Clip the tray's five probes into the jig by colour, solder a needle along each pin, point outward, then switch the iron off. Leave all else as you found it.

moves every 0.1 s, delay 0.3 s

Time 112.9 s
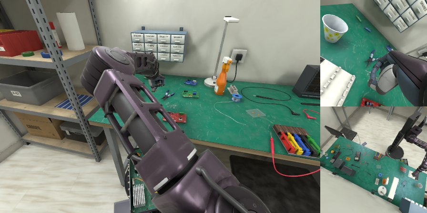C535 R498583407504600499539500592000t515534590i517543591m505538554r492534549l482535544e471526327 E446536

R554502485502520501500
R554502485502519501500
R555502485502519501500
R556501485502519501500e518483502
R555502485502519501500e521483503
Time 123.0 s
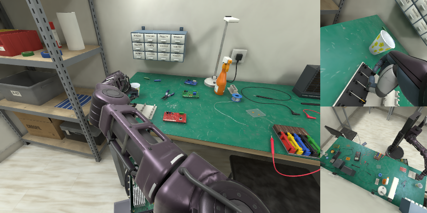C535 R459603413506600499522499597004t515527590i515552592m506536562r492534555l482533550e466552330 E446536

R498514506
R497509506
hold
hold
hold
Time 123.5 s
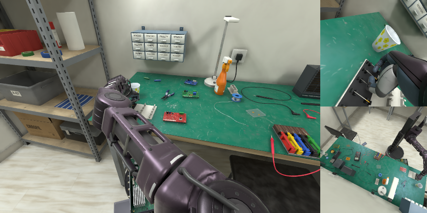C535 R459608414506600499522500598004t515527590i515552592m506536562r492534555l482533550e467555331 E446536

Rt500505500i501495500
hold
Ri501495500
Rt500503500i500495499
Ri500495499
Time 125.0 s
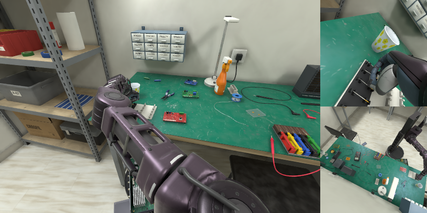C535 R459605414506600499522500598000t515534590i516542591m506536559r492534552l483533547e466554331 E446536

R519471498i501496498e487451478
R533471494m500501498r499501498l500501499e490444476
R542473490499501499500t500504498e495443475
R545475489499503499500l500501499e499447477
R547481488500507500500r500501499e502452478
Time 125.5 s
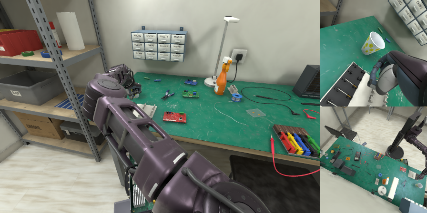C535 R467592411505600499522500598000t515534590i517542591m506537555r492534549l482534545e465541327 E446536

R550487488501511500500
R552494488501514500500
R553498488501517501500
R553501487502519501500e505476489
R554501487502520501500e507477491
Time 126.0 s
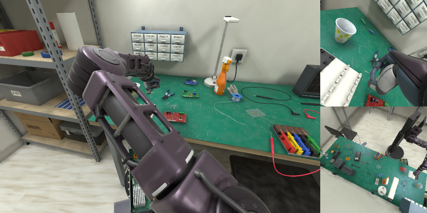C535 R492583404505600499535499594000t515534590i517542591m506537554r492536548l482535544e468526324 E446536

R554501486502519501500e509479494
R554502487502519501500e510482496
R554502487502520501500e512483498
R554502487502520501500e514484501
R554501487502519501500e517484503
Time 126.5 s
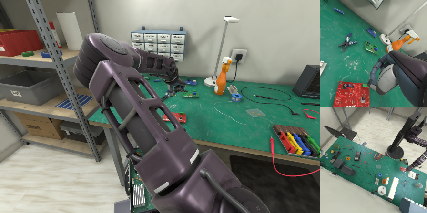C535 R520582396502600502564497577000t515534590i517542591m506537554r492536548l482535544e473522326 E446536

R554501487501519501500e519486504
R554502487502519501500e521487505
R553502487502519501500e523488506
R553501487502519501500e525490508
R553501487502519501500e528492509
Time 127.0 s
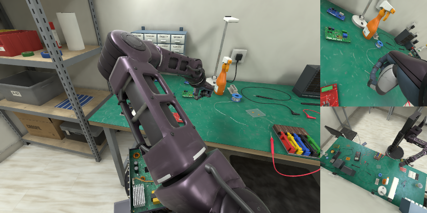C535 R548582388500600505586497551000t515534590i517542591m506537554r492536548l482535544e482522332 E446536

R554501487502519501500e531493509
R554501487502519501500e533495509
R554502487502519501500e536497509
R553502487502519501500e538498508
R554501487502519501500e541500507
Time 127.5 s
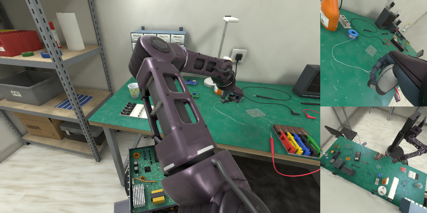C535 R573582380500600509597498522000t515534590i517542591m506537554r492536548l482535544e492525339 E446536

R554501487502519501500e544502506
R553503487502518501500e546504504
R553505487502517500500e549504501
R551510488502515500500
R549516489501512500500
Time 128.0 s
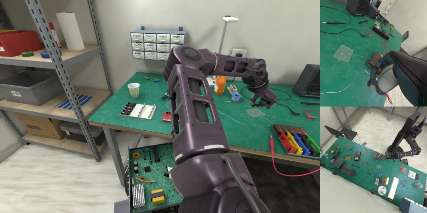C535 R603583371501599512599501485000t515534590i517542591m506537554r492536548l482535544e516533347 E446536

R547522489501508500500
R545527490501505500500
R542531491501503500500
R538533493
R528528495
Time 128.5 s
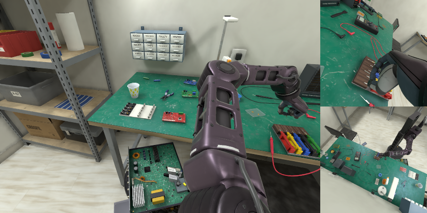C535 R627590364503599514594502467000t515534590i517542591m506537554r492536548l482535544e538543345 E446536

R518520497
R509511500500500500500
hold
hold
hold
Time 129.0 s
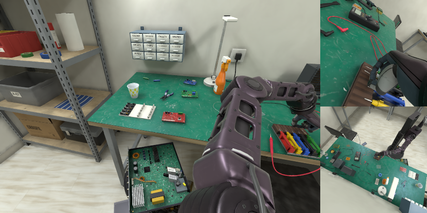C535 R640601360503599514594502466000t515534590i517542591m506537554r492536548l482535544e552550341 E446536

hold
R500506502501500500500
R499508501503499499500
R499509501503499498500
R499509502
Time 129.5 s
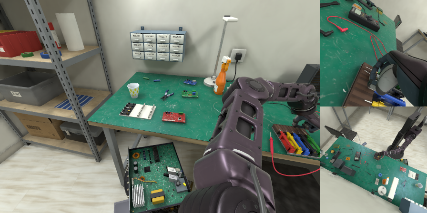C535 R640602360503599515594502466000t515534590i517542591m506537554r492536548l482535544e552550341 E446536

R499509502501500499500
R500508503
R500507503
hold
hold
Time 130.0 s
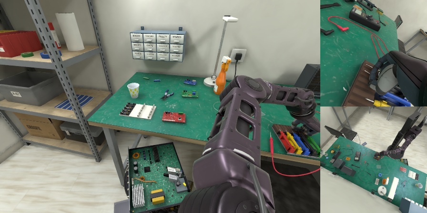C535 R640604360505598519594501467000t515534590i517542591m506537554r492536548l482535544e551549341 E446536

Rt500503499i500499499m500500502r500500501l500500501
Rt500501500i500501500m500499505l500500503
Rt500493500i499508500m500499506r500499505l500499503
Rt500492501i499510501
Rt500491501i499509501m500500503l501498503
Rt499493501i498506501r500500502
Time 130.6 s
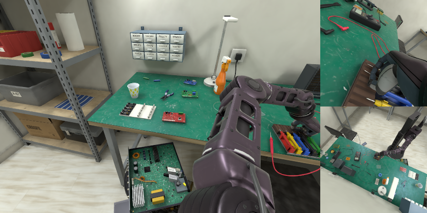C535 R640605360505598519594501467000t515534590i517543591m506537557r492535549l482534545e551549341 E446536

Rt499494500i498504500m499500502r500500502
Rt499497500l500500501
Rt500501500i500499500r500499502
Rt501505499i501496499m500500498r500500499l500501500
Ri501495499r500500498l501500498
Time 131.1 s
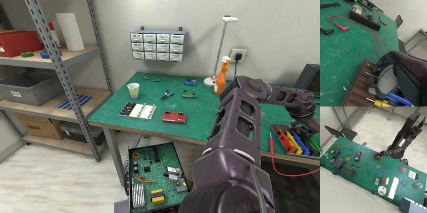C535 R640605360505598519594501467008t514524590i515553591m505536562r492534554l482532549e551549341 E446536

Rt500504499m500500497
R500499503m500500497r500500498l501500498
R500492503t500502500r500500498l500500498
R499483503t500498502i499504502m500500502r500500502l500500503e502490498
R497476504m500501503r500500502l500500503e500486498
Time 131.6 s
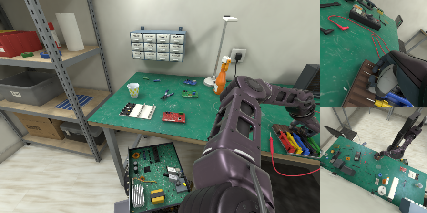C535 R640605360505598519594501467001t515528589i516549590m505536559r492534553l483532548e551549341 E446536

R487473506i499503501m500501503
R475475509t500499500m500500502r500500502
R479485508
Rm500500501
hold
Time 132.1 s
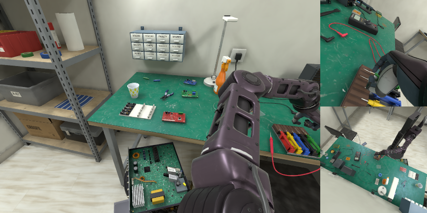C535 R636594361505598519594501467005t515527591i515552592m505537561r492534554l482533549e544543344 E446536

hold
R476491510500499500500
R450479517500496500500
R438477519499493499500
R441485517498490499500e453470498
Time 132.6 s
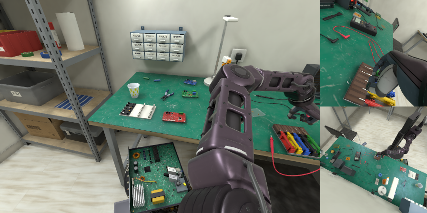C535 R633591362505598519594501467005t515527590i515552592m505537562r492534556l482533550e539541345 E446536

R444493517497486499500e457469493
R447499518497483499500e460469490
R448502519497481499500e461469486
R446502519497481499500e463468483
R444501518497481498500e464467479
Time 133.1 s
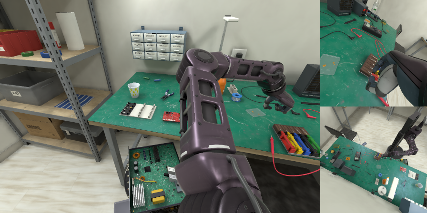C535 R604582369504598518599499484005t515527590i515552592m505537562r492534556l482533550e513531346 E446536

R444500518497481498500e467468477
R444500518496481499500e471470476
R445500519496481499500
R445501519497481499500
R445501519497481499500
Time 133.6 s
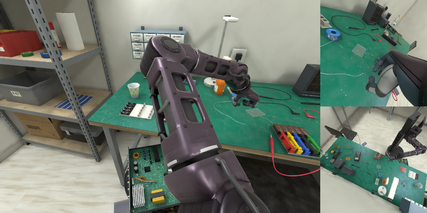C535 R576582377502599514598495517005t515527590i515552592m505537562r492534556l482533550e493524339 E446536

R444501518497481499500e478474471
R444500518497481498500e480475471
R445500518497481499500
R445501519497481499500
R444501519497481499500
